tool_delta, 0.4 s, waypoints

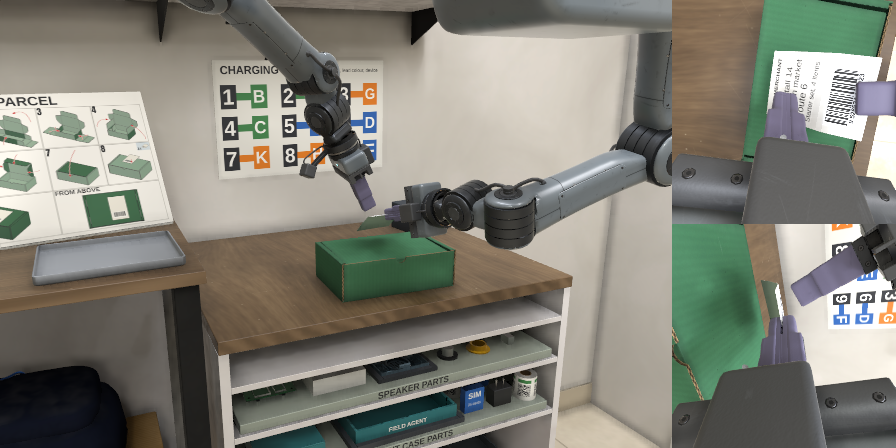R 110 258 1074, -51 26 82, -13 -97 22, 0. L 62 250 1135, 38 89 24, 34 11 -93, 0. Base. Camera 414, 0 25 97, 100 1 0

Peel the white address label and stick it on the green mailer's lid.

R497494502500500500499 L503500504499500499500 B500500500
